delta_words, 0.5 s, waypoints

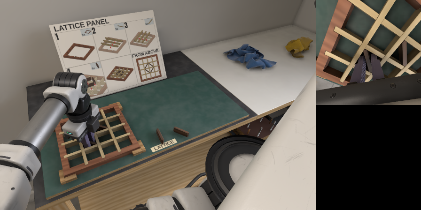R -208 538 417, 0 100 0, 31 0 95, 14. Camera 567, 1 67 74, 100 -2 0

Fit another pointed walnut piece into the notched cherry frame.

R right 27 up 37 away 5 cw 1 open 8
